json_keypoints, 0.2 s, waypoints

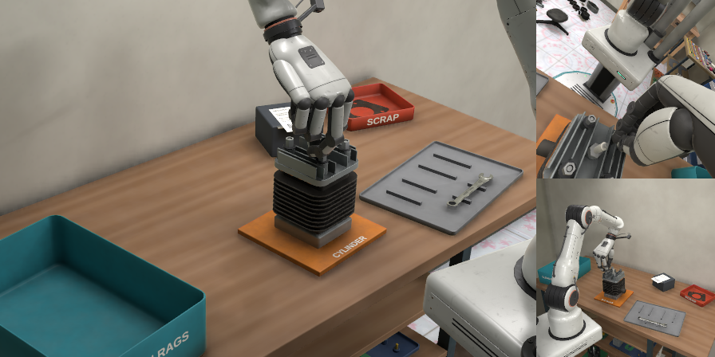R 466 205 205, 2 1 -100, -98 -19 -2, 0, tips 19 62 175, 31 63 173, 8 67 173, -14 61 80, -31 59 72. Base. Camera -661 964 904, 75 -44 -49, -49 -87 2
{"arm": {"points": [463.9, 203.7, 324.6, 476.0, 206.4, 204.8, 456.3, 202.6, 204.4], "thumb": [19.2, 61.8, 174.7], "index": [31.5, 62.8, 172.6], "middle": [8.0, 66.5, 172.6], "ring": [-14.3, 61.0, 79.6], "little": [-31.1, 59.2, 72.4]}, "base": [0.0, 0.0, 0.000]}

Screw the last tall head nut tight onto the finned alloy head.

{"arm": {"points": [459.1, 202.0, 321.6, 470.0, 204.5, 201.6, 450.0, 200.7, 201.5], "thumb": [22.7, 67.8, 171.7], "index": [33.0, 72.4, 175.6], "middle": [8.5, 73.6, 175.1], "ring": [-14.3, 59.0, 85.1], "little": [-29.6, 57.2, 76.9]}, "base": [0.0, 0.1, 0.000]}
